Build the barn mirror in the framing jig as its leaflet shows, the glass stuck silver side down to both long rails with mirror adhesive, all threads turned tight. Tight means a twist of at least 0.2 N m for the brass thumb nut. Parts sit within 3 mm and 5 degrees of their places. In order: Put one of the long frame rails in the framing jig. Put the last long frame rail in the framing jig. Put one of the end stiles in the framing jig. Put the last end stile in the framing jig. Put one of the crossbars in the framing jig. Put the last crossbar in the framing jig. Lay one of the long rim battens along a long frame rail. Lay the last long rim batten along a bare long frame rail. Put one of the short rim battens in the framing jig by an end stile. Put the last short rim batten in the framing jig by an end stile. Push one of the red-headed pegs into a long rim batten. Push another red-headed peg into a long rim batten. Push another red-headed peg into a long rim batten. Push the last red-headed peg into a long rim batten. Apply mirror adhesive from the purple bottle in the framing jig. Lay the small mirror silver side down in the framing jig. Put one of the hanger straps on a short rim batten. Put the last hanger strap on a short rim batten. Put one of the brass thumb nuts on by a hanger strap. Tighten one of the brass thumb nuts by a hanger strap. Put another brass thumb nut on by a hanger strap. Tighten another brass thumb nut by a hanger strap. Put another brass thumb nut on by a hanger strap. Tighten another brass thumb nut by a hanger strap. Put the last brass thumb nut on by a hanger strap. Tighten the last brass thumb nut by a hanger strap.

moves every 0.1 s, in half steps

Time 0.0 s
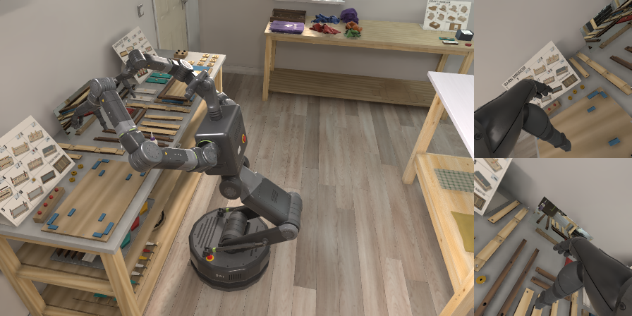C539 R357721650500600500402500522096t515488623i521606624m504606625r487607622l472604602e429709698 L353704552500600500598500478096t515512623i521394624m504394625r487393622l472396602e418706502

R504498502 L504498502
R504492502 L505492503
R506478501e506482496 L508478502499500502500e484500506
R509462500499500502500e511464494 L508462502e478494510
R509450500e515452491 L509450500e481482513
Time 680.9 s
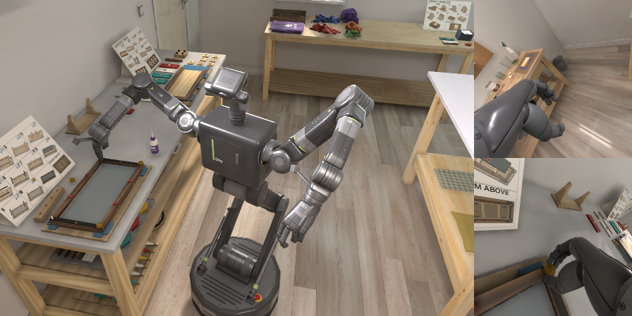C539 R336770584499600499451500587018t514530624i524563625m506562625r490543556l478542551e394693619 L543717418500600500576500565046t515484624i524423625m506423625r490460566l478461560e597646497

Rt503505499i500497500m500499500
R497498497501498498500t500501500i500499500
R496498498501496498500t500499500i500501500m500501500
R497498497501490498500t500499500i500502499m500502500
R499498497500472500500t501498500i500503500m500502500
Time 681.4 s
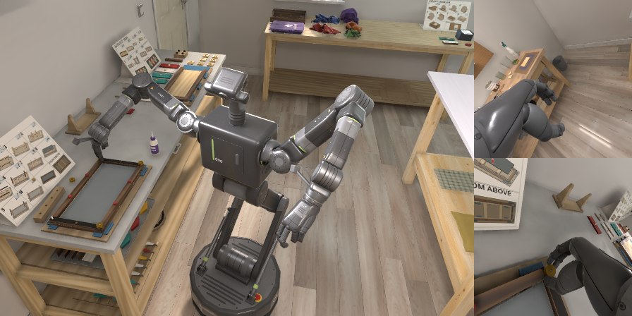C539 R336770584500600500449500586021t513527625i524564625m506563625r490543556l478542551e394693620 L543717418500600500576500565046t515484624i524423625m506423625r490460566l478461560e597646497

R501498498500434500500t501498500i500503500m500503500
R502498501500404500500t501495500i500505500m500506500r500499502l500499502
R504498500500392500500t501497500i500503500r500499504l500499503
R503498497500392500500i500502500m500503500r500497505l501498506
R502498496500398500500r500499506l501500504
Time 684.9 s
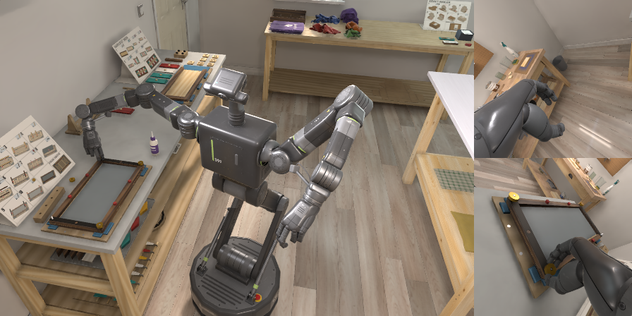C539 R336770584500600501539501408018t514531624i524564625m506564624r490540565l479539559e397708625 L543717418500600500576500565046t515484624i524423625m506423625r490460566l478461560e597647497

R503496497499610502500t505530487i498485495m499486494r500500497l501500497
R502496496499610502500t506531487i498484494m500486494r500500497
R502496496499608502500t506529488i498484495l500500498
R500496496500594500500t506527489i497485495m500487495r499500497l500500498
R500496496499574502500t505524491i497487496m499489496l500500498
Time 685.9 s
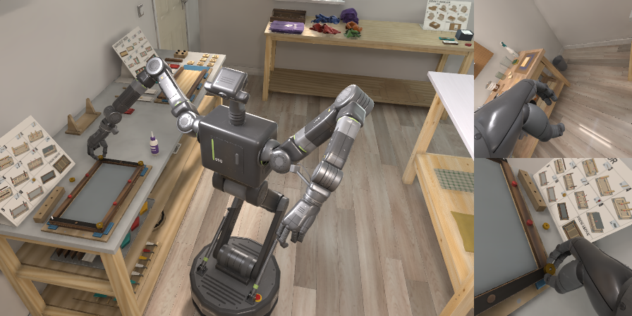C539 R336770584501600500413501452017t515531624i524564625m506563625r490541557l479540552e411675626 L543717418500600500576500565046t515484624i524423625m506423625r490460566l478461560e597646496

R501496498500526500500t502513496r500501499l500501499e483450455
R502498496500526500500t502512496r500502499l500501499e490472473
R502498496500526500500t502513496
R501496498500526500500t502515496i498492498m500495498
R499496497500526500500t503518494i498491497m500493497
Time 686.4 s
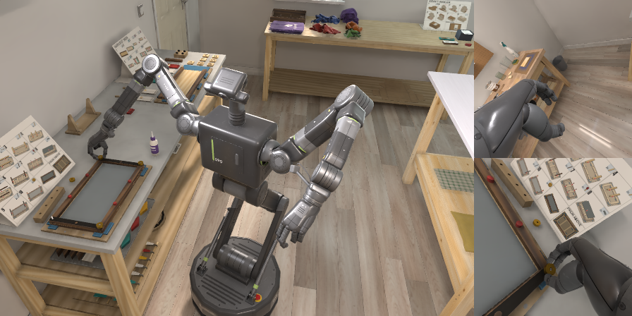C539 R336770584501600500404501473017t514531624i524564625m506563625r490543556l478542551e410671623 L543717418500600500576500565046t515484624i524423625m506423625r490460566l478461560e597646497

R499498497500532500500t503519494i498490497
R499498497500560500500i498489497m500492497
R499498497500590500500e474532499
R499496497502608501500
R499496497502612501500t503517495i499491497m500494498
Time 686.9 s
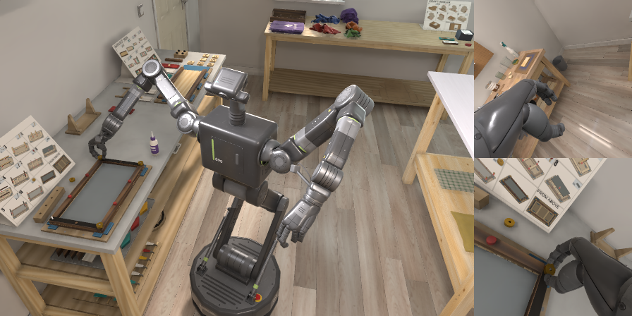C539 R336770584500600499407501536017t514531624i524563625m506562624r490543556l478542551e405680624 L543717418500600500576500566046t515484624i524423625m506423625r490460566l478461560e597646497

R499498497500612500500t502516495i499492497m500495498
R498498499501602498500t503514496i499493498m500496499
R500496500501566498500t503513497i499495499
Rt504512497m500497499
Rt504511497
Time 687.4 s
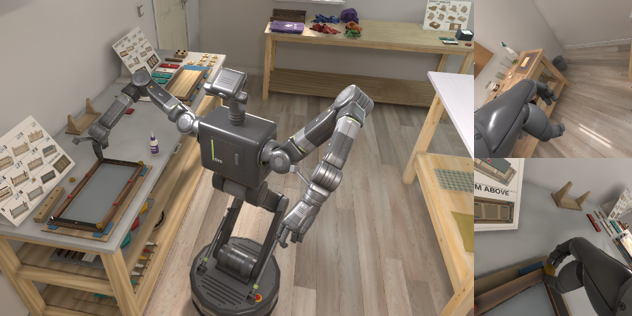C539 R336770584499600499451501587018t514530625i524563625m507563625r490543556l478542551e394690618 L543717418500600500576500565046t515484624i524423625m506423625r490460566l478461560e597646497

Rt503509498i499496499m500498499
Rt502506498i499498499m500499499
R499498497501498498500t500502500i500499500m500499500
R499498497501496498500t499500500i500501500m500501500
R501498498500490500500t500499500i500501500m500502500
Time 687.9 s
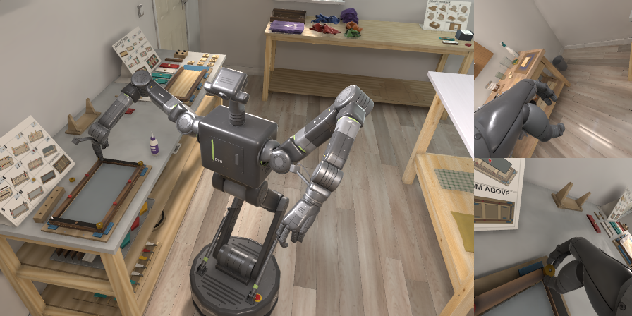C539 R336770584500600499450501587021t514528625i524564625m507563625r490543556l478542551e394690618 L543717418500600500576500565046t515484624i524423625m506423625r490460566l478461560e597646497

R501500498500478500500i500502500m500503500
R501500498502446501500t500498499i500503500m500503500
R501498498502412501500t500495499i500506500m500505500r500499501l500499501
R503498499500392500500i500504500r500500503
R503498497499388502500t501498500r500499505l501498505
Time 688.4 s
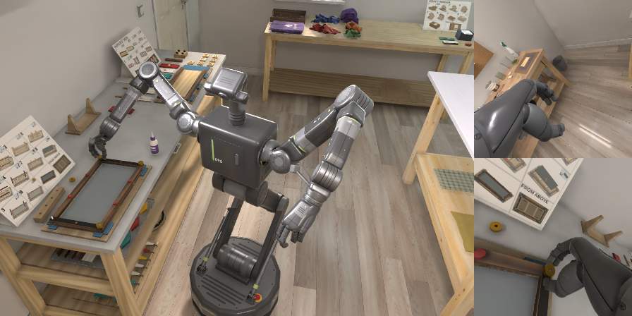C539 R336770584500600500407500537031t514523624i524570625m507569625r490543558l478541552e403680623 L543717418500600500576500565046t515484624i524423625m506423625r490460566l478461560e597646497

R503498497499396502500r500497505l501499504
R502498496500402500500r500498505
R499498497499422502500r500499505l501499503
R499496497499448502500r500500502
R500496500499462502500r500500502l500499502
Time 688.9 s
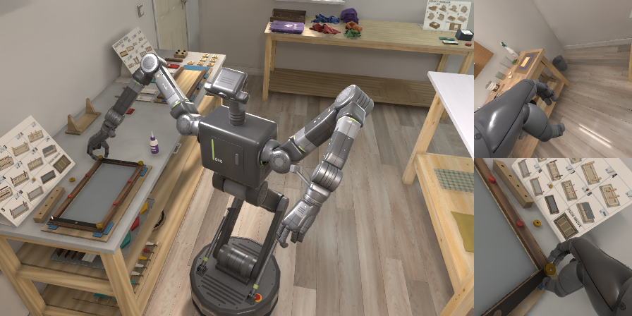C539 R337770584500600500405499469031t515523624i524570625m507570625r490540565l479539558e409668619 L543717418500600500576500566046t515484624i524423625m506423625r490460566l478461560e597646496

R498496499499468502500l500500502
R497496497499470502500
R500498496500470500500e471482447
R501498498500468500500
R498498499499446502500
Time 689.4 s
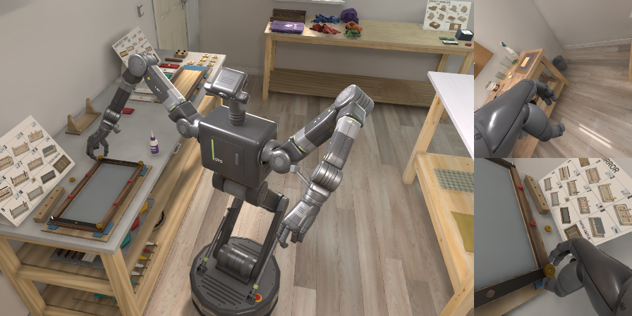C539 R336770584498600499419498441031t515523624i524570625m507570625r490540566l479539559e401660603 L543717418500600500576500565046t515484624i524423625m506423625r490460566l478461560e597646497

R499500497499416502500
R502500496500396500500
R502500496500390500500
R501500498500390500500
R501500498502390501500e456562491
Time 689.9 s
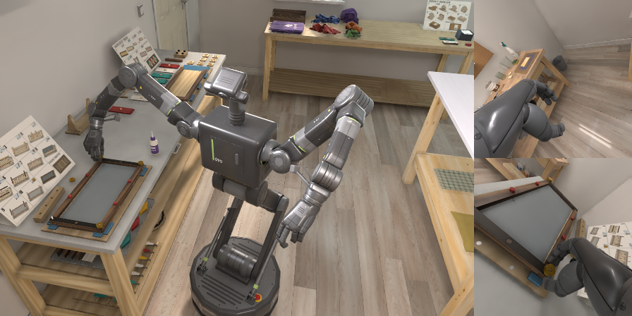C539 R336770584498600498501498400031t515523624i524570625m507570625r490540566l479539559e390670599 L543717418500600500576500565046t515484624i524423625m506423625r490460566l478461560e597646497

R501498498502390501500
R502498496500392500500
R501498498500424500500
R501498498500466500500
hold
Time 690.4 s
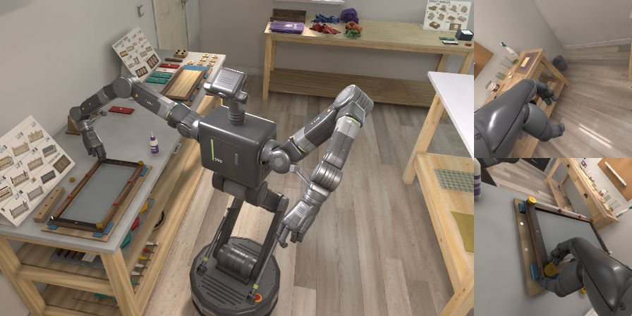C539 R336770584499600498562499421031t515523624i524570625m507570625r490540566l479539559e382682596 L543717418500600500576500565046t515484624i524423625m506423625r490460566l478461560e597646497

hold
hold
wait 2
R500498496
hold
R502496496
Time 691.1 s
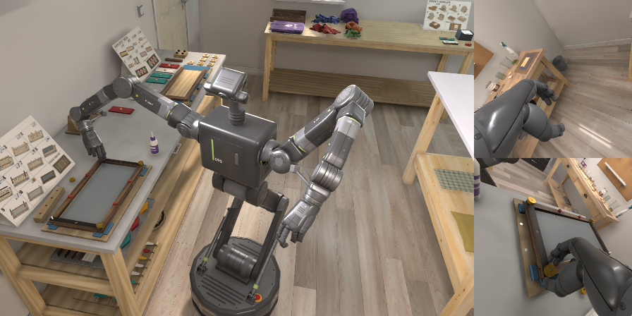C539 R336770584499600498561499421031t515523624i524570625m507570625r490540566l479539559e382682596 L543717418500600500576500565046t515484624i524423625m506423625r490460566l478461560e597646497

hold
hold
R500500496503502499500t500504500i500496500m500497500
R500500496505504498500t500505500i500495500m500496500
R499500497503510497500t500505500i500495500m500496500
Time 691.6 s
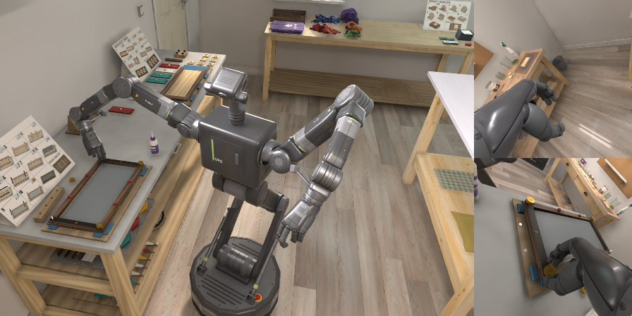C539 R336770584500600500560500420025t515526624i524566625m507567625r490540566l479539559e382682596 L543717418500600500576500565046t515484624i524423625m506423625r490460566l478461560e597646497

R501498498501524498500t500504500i500496500m500496500
R501498498500558500500t500502500i500499500m500499500
R502498496501590503500t502514496i499493498m499495498r500500498l500501499e530444507
R502496496500606500500t504527490i498487495m499489495r500500497l501500497
R502496496500610500500t505530488i498486495m499488495r500500497l501500497
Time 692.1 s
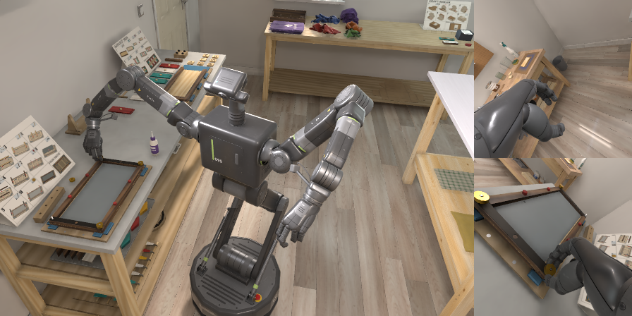C539 R336770584500600500496500400017t513530624i524562625m506562624r490540564l479539557e388673597 L543717418500600500576500565046t515484624i524423625m506423625r490460566l478461560e597646497

R502496496500612500500t505529488i497485495m500488495r500500497l501501497
R503494495500610500500t505527489i497486495r500500497l501500498
R501494494499608502500t505525490m500490496r500500497l500500498
R500494496501606503500t505522492i498488496m499491497r500500497l500500498
R500494496502580501500t505520494i499490497m499493498l500500498
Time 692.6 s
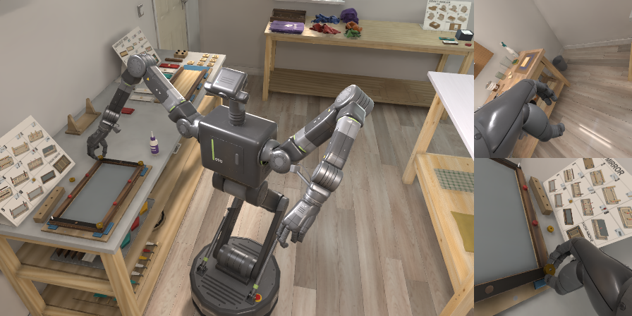C539 R336770584499600500420499441016t514530624i523562625m506562624r490540560l479539554e400661602 L543717418500600500576500565046t515484624i524423625m506423625r490460566l478461560e597646497

R502496496500554500500t504517495i499491498m499495498r500501497l500501498
R502496496500540500500t504514496i499492498m500495498
R503496495501538498500t503512497i499493498m500497499l500501499
R501498494501538498500t503509498i499494498m500497499r499501499l500501499
R501498494500548500500e511546543
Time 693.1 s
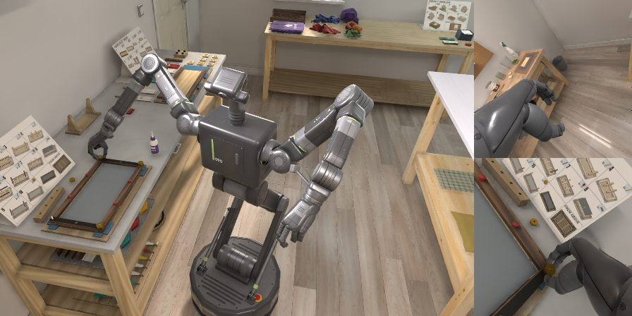C539 R336770584501600500402501479018t515530624i524563626m506563625r490541557l478541551e409669620 L543717418500600500576500565046t515484624i524423625m506423625r490460566l478461560e597646497

R501498494502572501500t502509498r500502499l500501499
R498496495502594501500t502510497i498493498
R498496495502606501500t502511497m500496498
R498496495502610501500
R497496497502610501500t503513496i499492497m500496498
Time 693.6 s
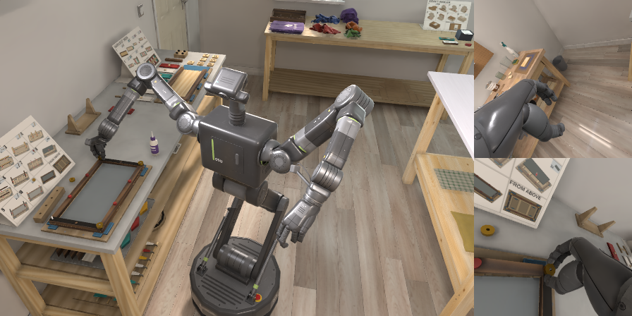C539 R336770584500600500418500558018t514530624i523563626m506562625r490543556l478542551e401682621 L543717418500600500576500565046t515484624i524423625m506423625r490460566l478461560e597646496

R499496497500596500500t503514496i499491497m500495498
R499496497500558500500t503516495
Rt503518494i499490497m500494497
hold
R499496497i498490497m500494498
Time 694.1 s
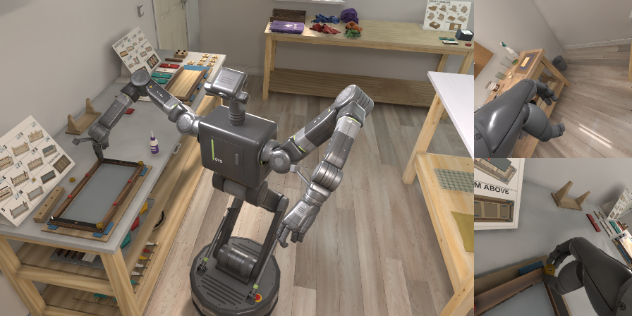C539 R336770584500600499451501587017t514530624i524563625m506562624r490543556l478542551e394689617 L543717418500600500576500565046t515484624i524423625m506423625r490460566l478461560e597646497

Rt502511497i498494498m500496499
R499496497502498501500t501503500i500498500m500499500
R499496497502494501500t500499500i500501500m500501500
R499496497500490500500t500499500i500501500m500502500
R499498497500474500500t500499500i500502500
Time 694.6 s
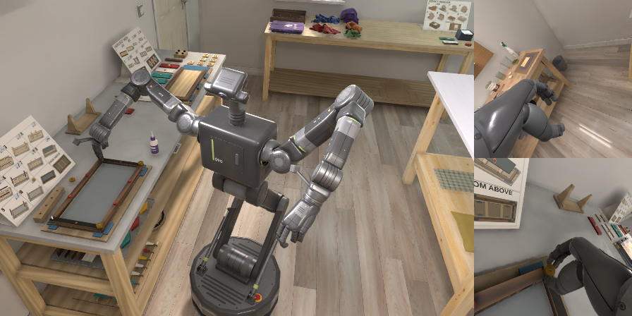C539 R336770584500600500446500584021t514528624i524564625m506564625r490543556l478542551e394688618 L543717418500600500576500565046t515484624i524423625m506423625r490460566l478461560e597646497

R499498497500438500500t500498500i500503500m500503500
R501498498500406500500t501496500i500505500m500504500r500499502l500499501
R503496499500392500500m500504500r500497503l501498505
R503498497499392502500m500503501r500498506l500499504
R502498496499396502500i500501500r500499504l501498504
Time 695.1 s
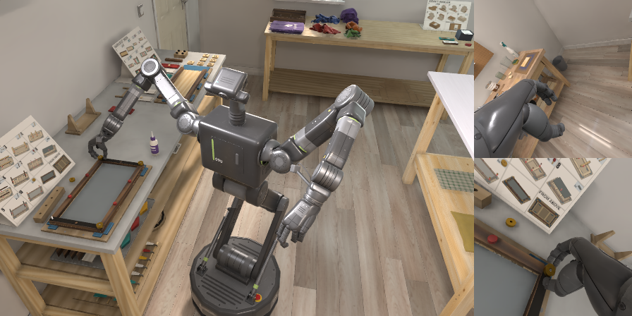C539 R336770584500600500401500514030t514524624i524569626m506569625r490540561l478540555e406677623 L543717418500600500576500565046t515484624i524423625m506423625r490460566l478461560e597646497

R502500496500404500500m500501500l500499504
R501498498500424500500m500501500r500500502l501499504
R498496499499446502500r500500502l500500503
R496494498499458502500r500500502
R496496498499460502500r500500502e461456416
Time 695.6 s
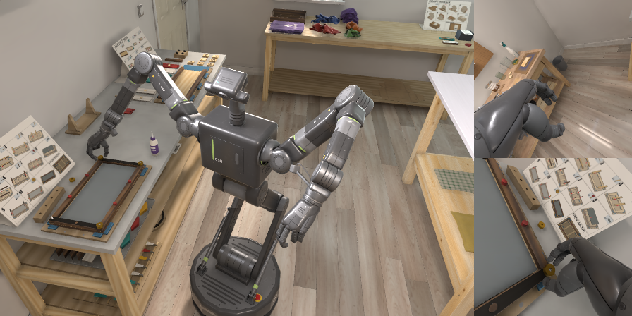C539 R336770584499600500409499458031t514524624i524570626m506570625r490540564l478539559e405663611 L543717418500600500576500565046t515484624i524423625m506423625r490460566l478461560e597646496

R499498497497460501500r500500502
R502500496498448499500
R501500498500420500500
R502500496500400500500
R501500498500390500500
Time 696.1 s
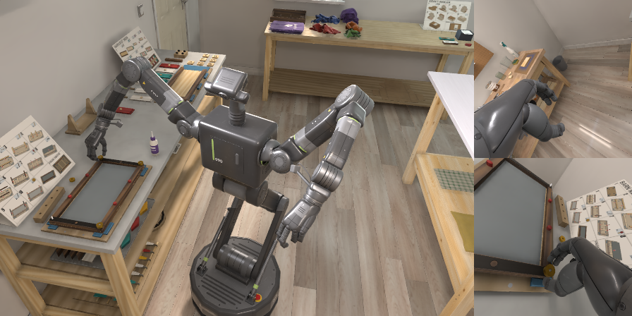C539 R336770584499600499456499410031t514524624i524570626m506570625r490540566l478539559e395663599 L543717418500600500576500565046t515484624i524423625m506423625r490460566l478461560e597646497

R501500498498390499500
R501498498500390500500
R502498496500390500500
R502498496500390500500
R501498498500410500500
